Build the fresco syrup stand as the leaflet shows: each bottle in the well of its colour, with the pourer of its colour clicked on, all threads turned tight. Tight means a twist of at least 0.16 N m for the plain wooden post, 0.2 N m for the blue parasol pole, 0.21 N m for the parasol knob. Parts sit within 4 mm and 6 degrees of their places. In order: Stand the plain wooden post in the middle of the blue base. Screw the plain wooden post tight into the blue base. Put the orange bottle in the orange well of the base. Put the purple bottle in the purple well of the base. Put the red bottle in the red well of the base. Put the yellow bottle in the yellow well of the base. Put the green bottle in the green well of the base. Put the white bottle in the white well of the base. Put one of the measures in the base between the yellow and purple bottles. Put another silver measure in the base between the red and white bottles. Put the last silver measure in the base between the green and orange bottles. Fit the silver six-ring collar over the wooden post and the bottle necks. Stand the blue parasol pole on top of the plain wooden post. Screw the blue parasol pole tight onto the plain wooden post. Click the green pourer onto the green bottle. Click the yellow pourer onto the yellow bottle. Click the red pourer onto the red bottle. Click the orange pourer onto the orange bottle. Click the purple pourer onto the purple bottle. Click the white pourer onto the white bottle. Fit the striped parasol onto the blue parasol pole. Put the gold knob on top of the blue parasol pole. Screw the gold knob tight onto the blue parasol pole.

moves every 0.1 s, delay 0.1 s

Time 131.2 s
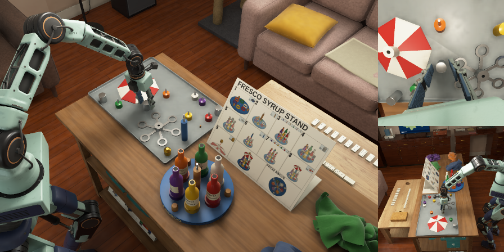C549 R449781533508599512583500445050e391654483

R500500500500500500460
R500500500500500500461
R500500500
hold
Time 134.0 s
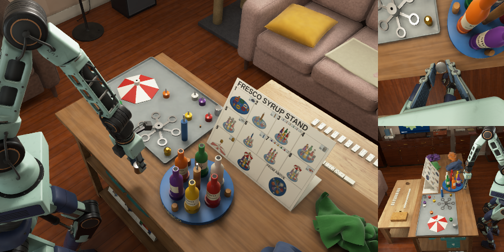C549 R452763438509599511577501436030e407614430

R537498460499502500500e520509492
R540497464499502500500e521511495
R541498468500502499500e522513495
R540500470500502499500e523515494
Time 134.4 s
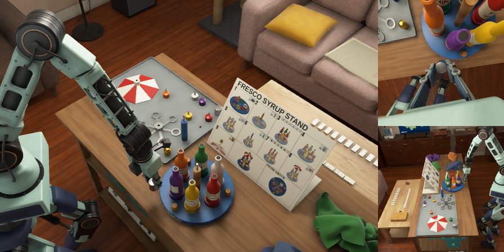C549 R468762421508599510575501434030e417618426

R533505476
R524510483
R512512492500501499500
R504511498
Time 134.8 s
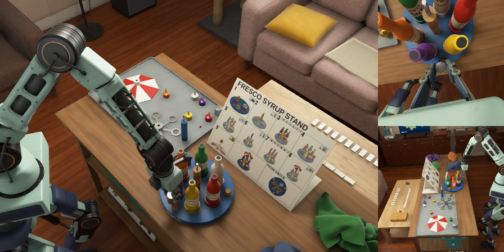C549 R483765409508599511574501432030e428626423

R500507500
hold
hold
hold
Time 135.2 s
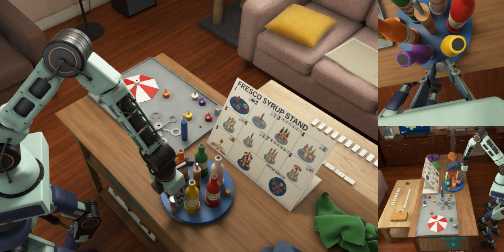C549 R484767409509599510573500432030e429627423

hold
R500502500
R500504500
R500505500500500499500
R500506500
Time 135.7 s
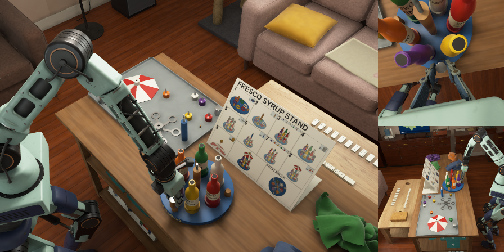C549 R484768409509599510573500432030e430628422

R500507500
R501507501
R500508500
R500510500
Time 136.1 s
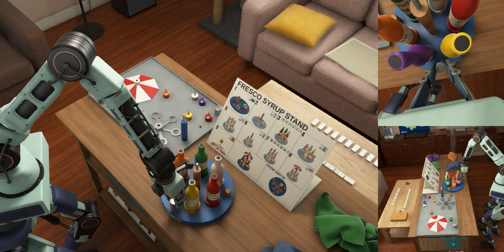C549 R484771410510599511573500432030e431629421

R500511500
R500510500
R499509500
R500507500
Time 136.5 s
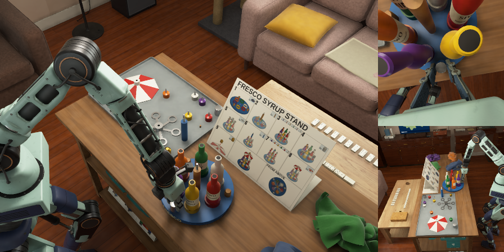C549 R484776409510599511573500432030e434631420

hold
hold
R500503500500500500519
hold
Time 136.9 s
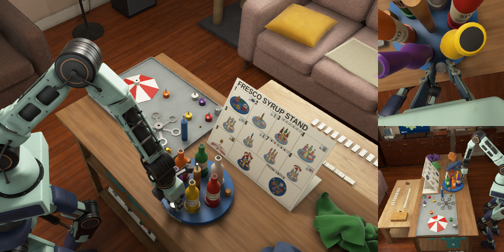C549 R483777409510599511573500432031e435632420

hold
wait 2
R500500500
hold
hold
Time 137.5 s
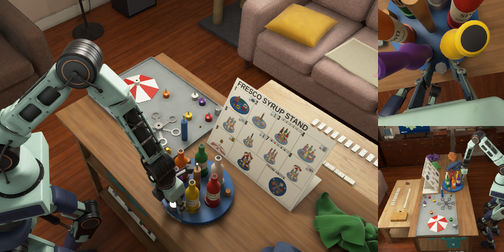C549 R484777409510599511573500432050e435633419

R500488500
R498475500
R489464500e474476509
R480460503
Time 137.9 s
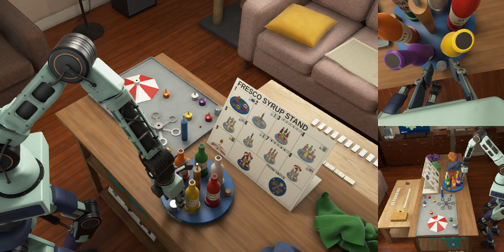C549 R483770409510599511573500432050e432629420

R472468519
R469483535499499501500
R470495545498499502500
R472502547
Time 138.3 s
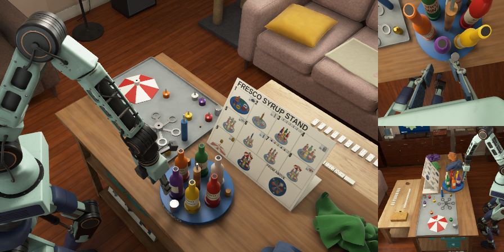C549 R469759422510599510574499432049e414617427

R473504548499499502500
R473504549e480500527
R473504549499499502500
R473504548
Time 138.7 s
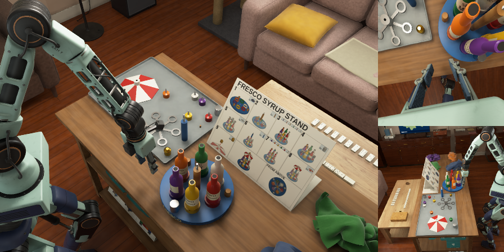C549 R457760443507599508574500433050e404616439

R473504549500499501500
R474504548499499501500
R473504549499499502500
R473504550
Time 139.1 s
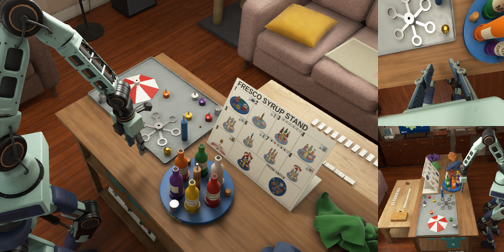C549 R446762462506600506575499434050e397617447

R473504548500499501500e476509526
R473504549500499501500
R473504549499499502500
R473504548
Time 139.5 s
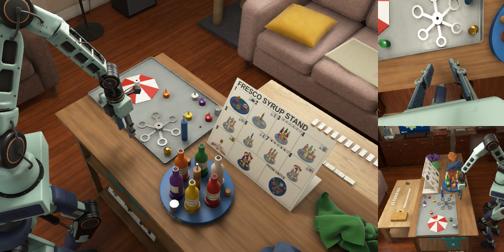C549 R434764483505600505576500435050e386621458

R473504548500499501500
R473504549500499501500
R474504548499499501500e476518520
R473504549499499501500e476520520
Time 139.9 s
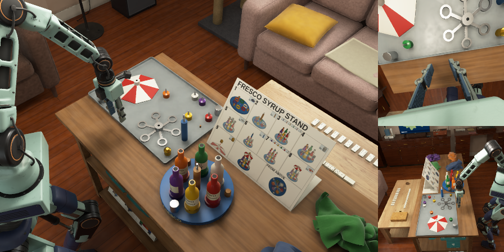C549 R422766504503600503577500436050e376627467

R472504549e480520519
R473504548500499501500e483520517
R474504548500499502500e485522517
R475504546
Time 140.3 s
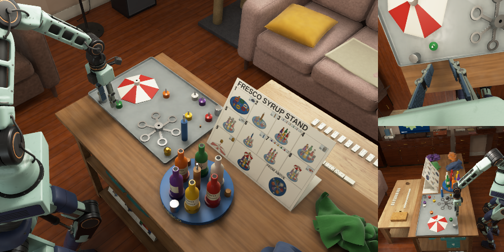C549 R410767525502600501577499437050e366637476

R477503541500500501500
R482502532
R488502523500499501500
R493501514
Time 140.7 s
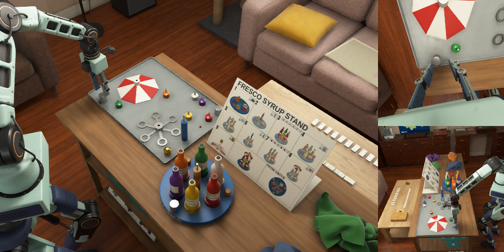C549 R400769543500600499578499437050e361648483

R497500507
R499500502
hold
hold
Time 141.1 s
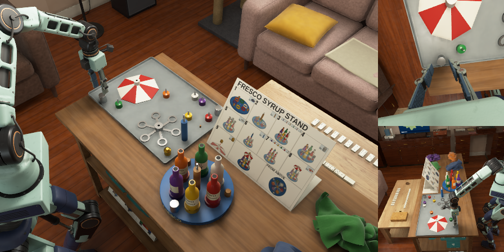C549 R399769545500600500578500437050e361648484

hold
R500511500
R500522500
R500525499
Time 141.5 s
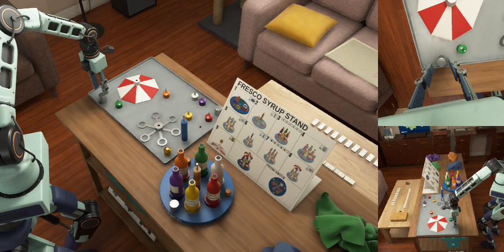C549 R399774545500600500578500437050e362651485

R500521500
R499516500
R500511500
R501506500
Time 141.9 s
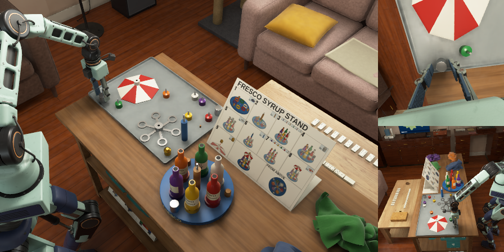C549 R399781544500600500578500437050e363655487

hold
hold
R499499500500500500460
R500500500500500500460
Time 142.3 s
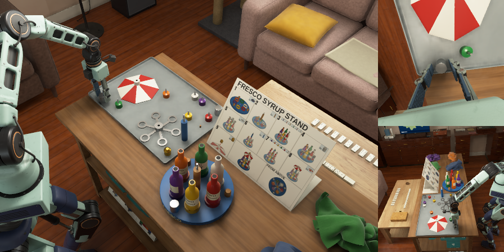C549 R399782545500600500578500437050e363656487

R500500500500500500460
R500500500500500500460
hold
hold
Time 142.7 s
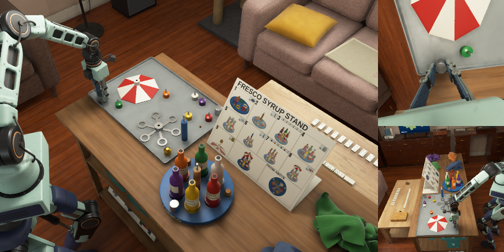C549 R399782545500600500578500437030e363655487

hold
hold
R500488500e495495497
R502476498
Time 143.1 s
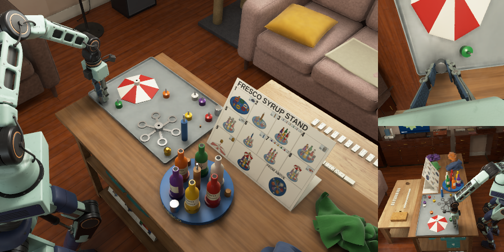C549 R399780545500600500578500437030e362655487

R508467492500502500500
R517465484500504500500
R527470474499507500500
R535478467499509500500
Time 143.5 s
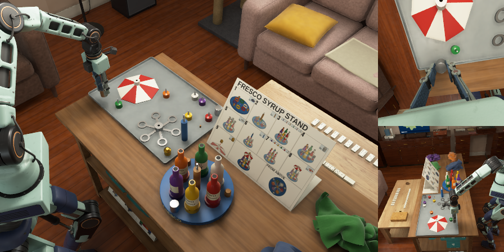C549 R406766538500600500574500433030e364643481

R539485465499509500500e515482489
R540486463500510500500e515485489
R538486464500510500500
R539486463499509500500
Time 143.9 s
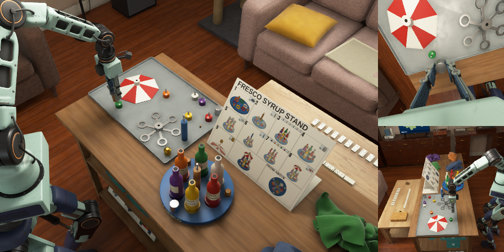C549 R421760524500600501565501424030e369637477

R539486463499509500500
R539486463499510500500
R540485463499510500500e517492491
R539486463499509500500e517494492
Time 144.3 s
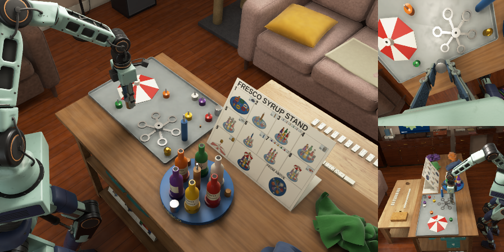C549 R441753506499600500551500414030e380631470

R538487465500509499500e518494491
R539486464500510499500e519495490
R539486464500510500500e521497491
R540486463499510500500
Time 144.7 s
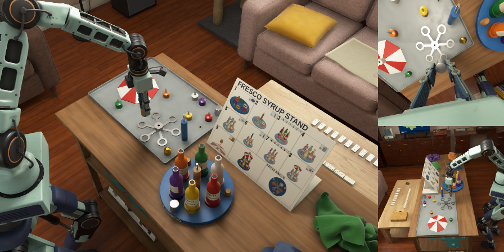C549 R458746490500600500538500408030e389629466

R539486464499509500500
R538486464500509500500
R538486463500509499500
R539486464500510499500e523505492
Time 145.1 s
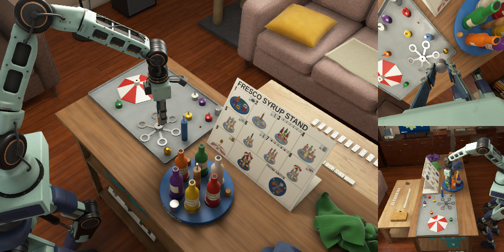C549 R473741476499600500526500403030e397628463

R539486464500510500500e525508493
R539486463499509500500
R539486464499509499500
R538486464500510499500
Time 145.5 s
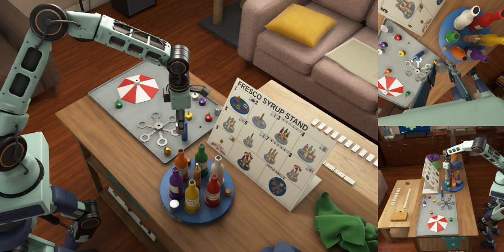C549 R491735460499600500512500401030e408631459

R539486463500510500500
R539486463500509500500
R539486463500509499500e532516483
R538487464500510499500e531518482
